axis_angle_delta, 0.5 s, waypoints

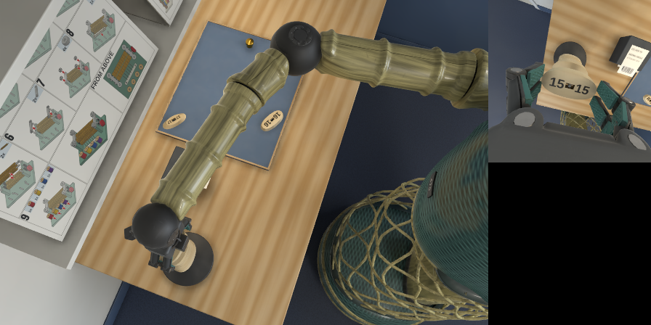R 738 302 302, 1 1 -100, -5 -100 -1, 90. Base. Camera 527 401 1369, 10 -31 -95, -95 -30 0

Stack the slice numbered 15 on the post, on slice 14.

position: 0.0 0.0 -4.5; rotation: 0.81 0.49 -0.31 0.1; gripper: 7.8
base: 0.0 0.0 0.0
